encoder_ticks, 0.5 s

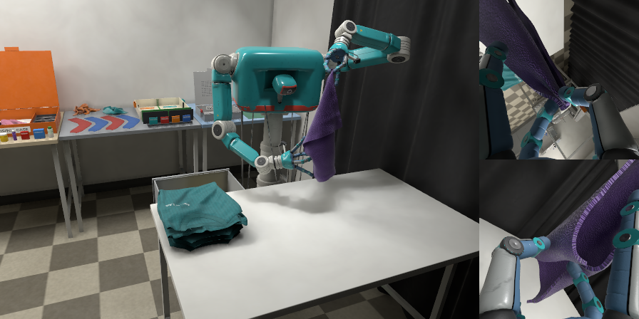R joints 12 3 -36 68 138 -49 -37, 390 74 1033, 26 92 28, 96 -27 0, 32, tips 0 -23 123, 90 0 114, 0 22 123, -92 0 112. L joints 91 67 -51 130 81 -72 -46, 422 113 1409, 60 -44 -67, 67 73 13, 1, tips 0 8 120, 76 0 121, 0 -6 119, -76 0 122. Torso joints 657. Base. Camera 1773 -472 1615, -91 15 -39, 15 99 3
2188,2084,1640,2817,3618,1493,1621,32,0,-23,123,90,0,114,0,22,123,-92,0,112,3078,2809,1473,3529,2968,1226,1527,1,0,8,120,76,0,121,0,-6,119,-76,0,122,657,0,0,2048

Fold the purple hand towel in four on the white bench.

2188,2083,1640,2816,3618,1493,1621,32,0,-23,123,94,0,110,0,23,123,-96,0,108,3078,2809,1473,3529,2968,1226,1526,0,0,-9,108,75,0,122,0,18,100,-76,0,121,657,0,0,2048
